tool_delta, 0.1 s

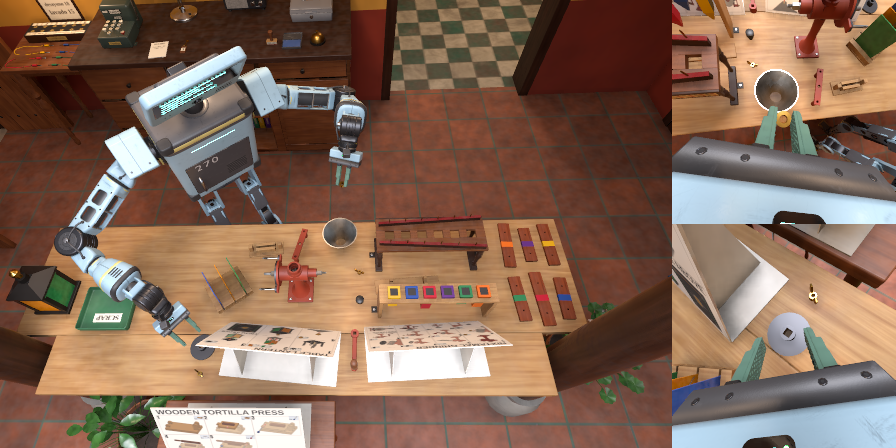R -584 1358 373, 44 82 -38, -67 1 -74, 54. L -38 1162 875, -18 82 -55, -95 0 31, 19. Base. Camera 1454, -4 86 51, 100 5 0

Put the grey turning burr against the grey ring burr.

R497500507500500500500 L500500500500500500481 B500500500
